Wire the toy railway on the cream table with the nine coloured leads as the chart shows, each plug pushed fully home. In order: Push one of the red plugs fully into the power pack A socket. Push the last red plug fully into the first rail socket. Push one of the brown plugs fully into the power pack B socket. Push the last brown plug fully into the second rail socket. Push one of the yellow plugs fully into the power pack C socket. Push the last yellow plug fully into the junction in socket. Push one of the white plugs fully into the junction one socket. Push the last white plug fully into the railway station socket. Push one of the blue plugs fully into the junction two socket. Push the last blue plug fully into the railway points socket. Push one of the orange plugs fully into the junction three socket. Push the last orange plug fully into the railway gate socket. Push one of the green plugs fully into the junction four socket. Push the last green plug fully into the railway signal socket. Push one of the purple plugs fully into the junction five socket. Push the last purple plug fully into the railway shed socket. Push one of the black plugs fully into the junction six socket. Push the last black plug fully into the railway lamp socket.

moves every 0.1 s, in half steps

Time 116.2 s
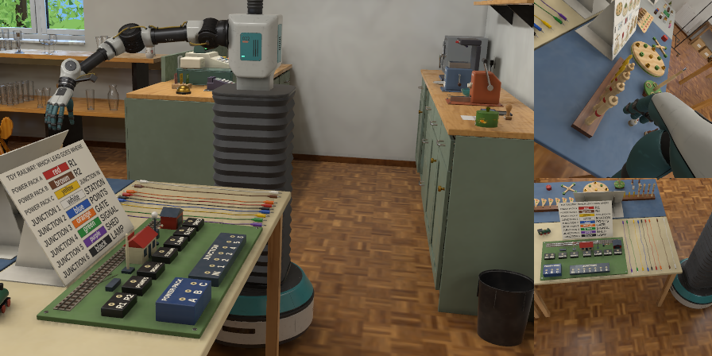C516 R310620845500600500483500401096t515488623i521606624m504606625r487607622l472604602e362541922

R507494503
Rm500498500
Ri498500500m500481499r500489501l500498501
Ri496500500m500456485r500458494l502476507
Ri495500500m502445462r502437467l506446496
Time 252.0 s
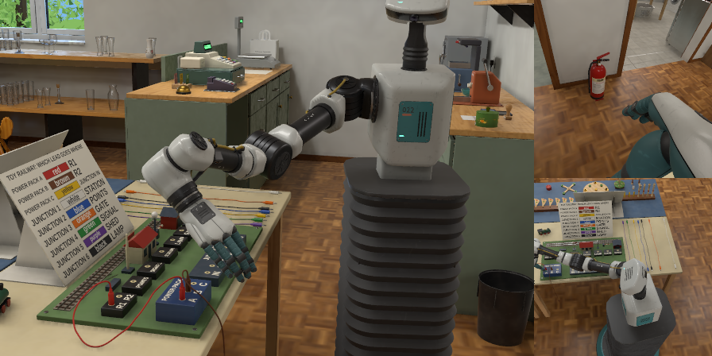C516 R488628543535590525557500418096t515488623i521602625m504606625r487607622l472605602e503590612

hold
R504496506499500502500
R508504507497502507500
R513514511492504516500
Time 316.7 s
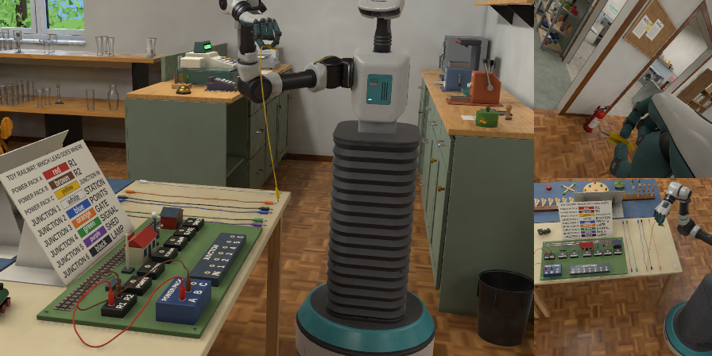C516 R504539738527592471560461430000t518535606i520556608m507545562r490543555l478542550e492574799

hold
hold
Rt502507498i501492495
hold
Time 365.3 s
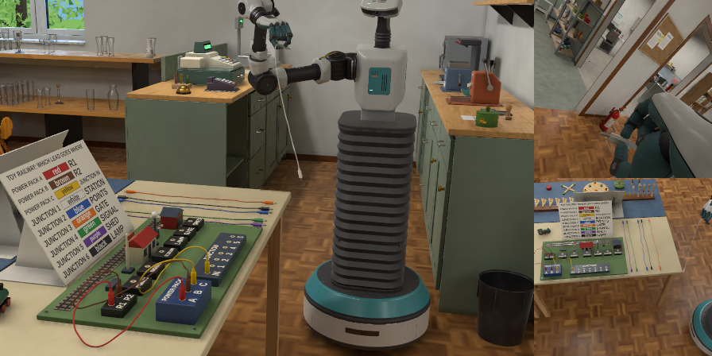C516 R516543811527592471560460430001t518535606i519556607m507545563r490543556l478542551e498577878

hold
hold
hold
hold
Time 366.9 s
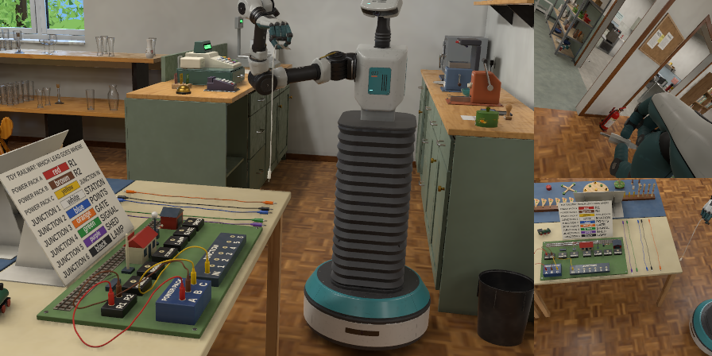C516 R516543811527592471560460430001t518535606i519556607m507545563r490543556l478542551e498577878

hold
hold
hold
hold
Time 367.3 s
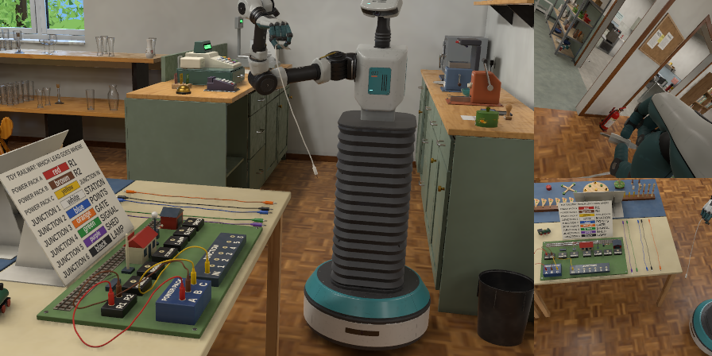C516 R516543811527592471560460430001t518535606i519556607m507545563r490543556l478542551e498577878

hold
hold
hold
hold
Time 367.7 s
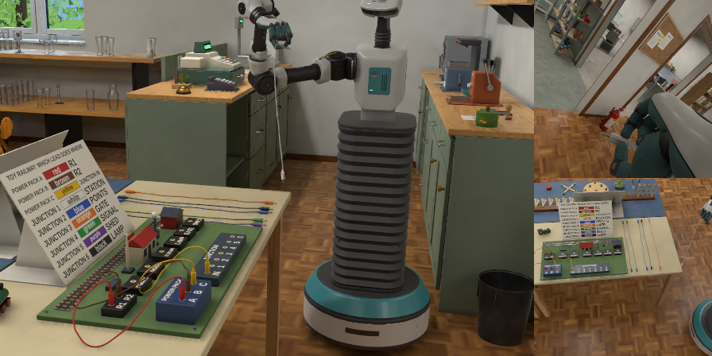C516 R516543811527592471560460430001t518535606i519556607m507545563r490543556l478542551e498577878

hold
hold
hold
hold
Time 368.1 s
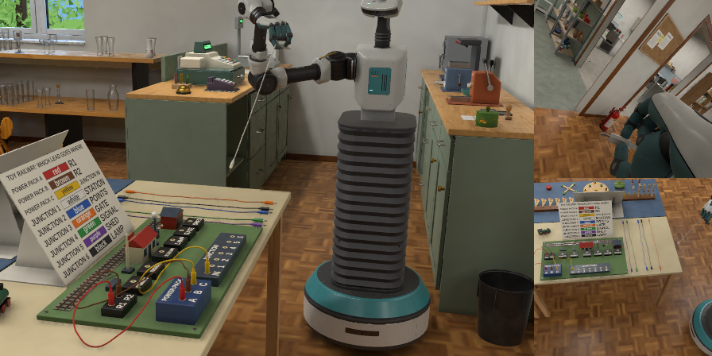C516 R516543811527592471560460430001t518535606i519556607m507545563r490543556l478542551e498577878

hold
hold
hold
hold
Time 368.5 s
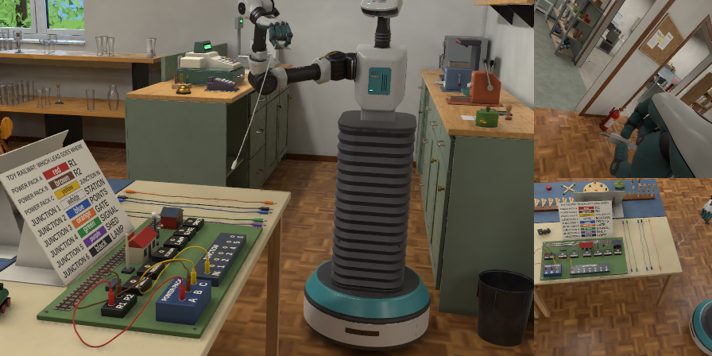C516 R516543811527592471560460430001t518535606i519556607m507545563r490543556l478542551e498577878

hold
hold
hold
hold
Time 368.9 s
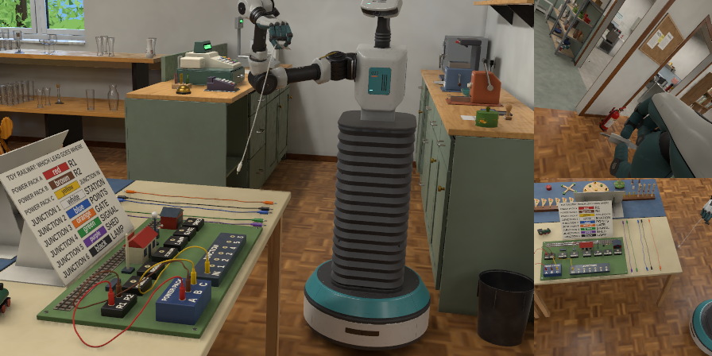C516 R516543811527592471560460430001t518535606i519556607m507545563r490543556l478542551e498577878

hold
hold
hold
hold
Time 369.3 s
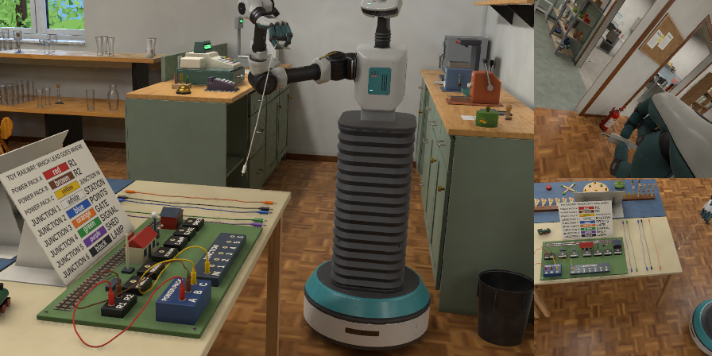C516 R516543811527592471560460430001t518535606i519556607m507545563r490543556l478542551e498577878

hold
hold
hold
hold
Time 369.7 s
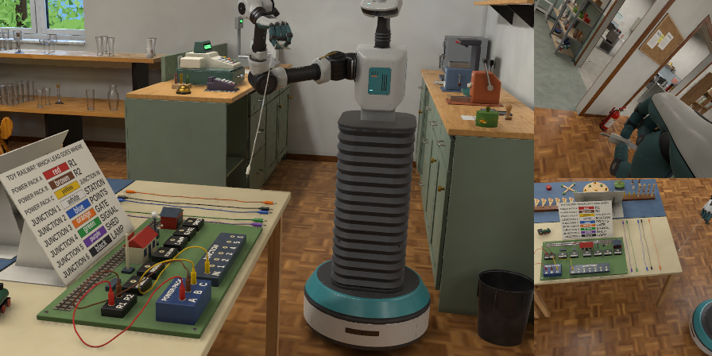C516 R516543811527592471560460430001t518535606i519556607m507545563r490543556l478542551e498577878

hold
hold
hold
hold
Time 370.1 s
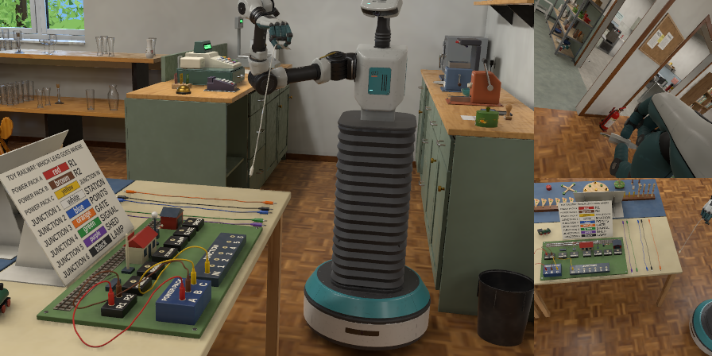C516 R516543811527592471560460430001t518535606i519556607m507545563r490543556l478542551e498577878

hold
hold
hold
hold
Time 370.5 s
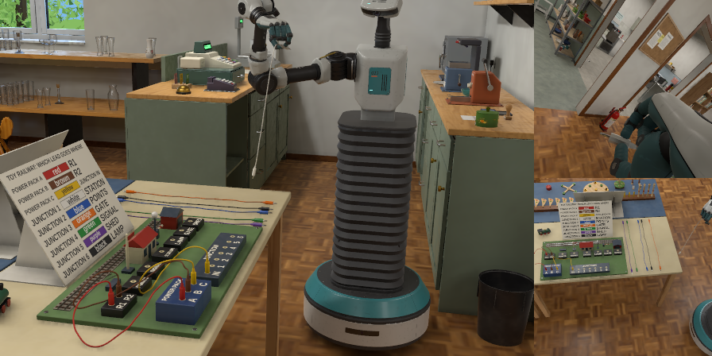C516 R516543811527592471560460430001t518535606i519556607m507545563r490543556l478542551e498577878

hold
hold
hold
hold
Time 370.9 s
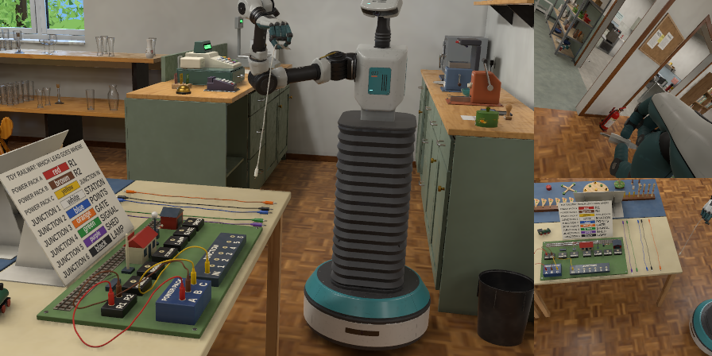C516 R516543811527592471560460430001t518535606i519556607m507545563r490543556l478542551e498577878

hold
hold
hold
hold
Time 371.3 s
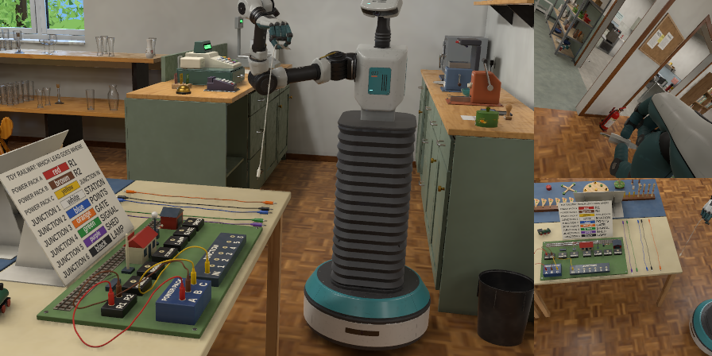C516 R516543811527592471560460430001t518535606i519556607m507545563r490543556l478542551e498577878

hold
hold
hold
hold
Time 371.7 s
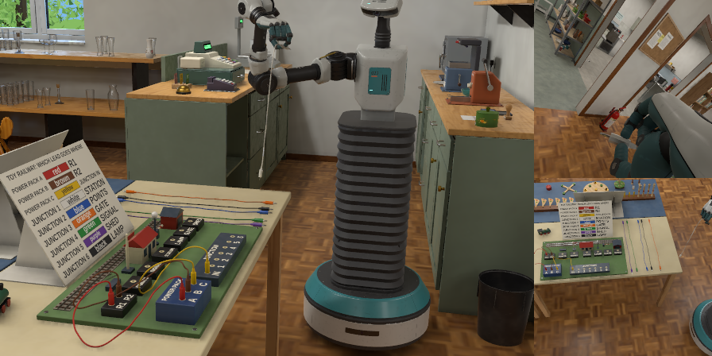C516 R516543811527592471560460430001t518535606i519556607m507545563r490543556l478542551e498577878

hold
hold
hold
hold
